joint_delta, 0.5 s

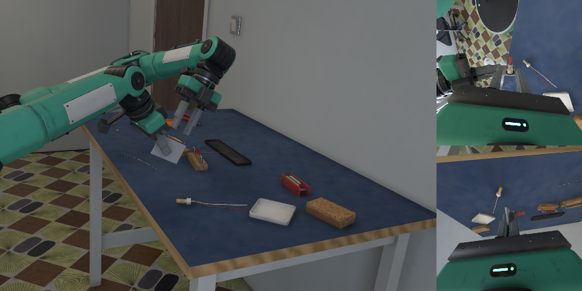R joints 103 -15 -78 73 -92 69 -152, 498 348 148, 19 53 -83, -90 42 6, 2. L joints -42 112 60 90 137 -103 -4, 498 417 191, -17 -45 -88, 48 74 -47, 30. Torso joints 393. Camera 1106 -526 511, -44 84 -31, 87 49 9

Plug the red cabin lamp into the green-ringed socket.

R411544550539522406763498 L456517559479499485126500
